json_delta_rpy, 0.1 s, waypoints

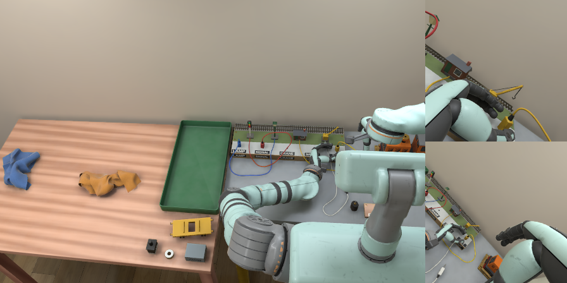R 403 -41 327, 0 0 -100, 100 0 0, 81, tips 13 -10 103, 18 89 104, 3 90 105. L 588 -2 56, 51 -85 -15, -85 -52 1, 27, tips 13 -19 104, 18 -59 105, 4 -59 105. Camera -347 192 1236, 62 16 -77, 11 -99 -11

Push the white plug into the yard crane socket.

{"right": {"position": {"x": 0.4, "y": 0.5, "z": -0.3}, "rotation": {"roll": 0.1, "pitch": -0.1, "yaw": 0.0}}, "left": {"position": {"x": -18.7, "y": 9.5, "z": 23.8}, "rotation": {"roll": 4.3, "pitch": -1.9, "yaw": -5.4}, "grip": 0.33, "thumb": {"thumb_x": 0.2, "thumb_y": 0.2, "thumb_z": 0.0}, "index": {"index_x": -0.2, "index_y": -1.1, "index_z": -0.1}, "middle": {"middle_x": 0.0, "middle_y": 0.1, "middle_z": 0.0}}}
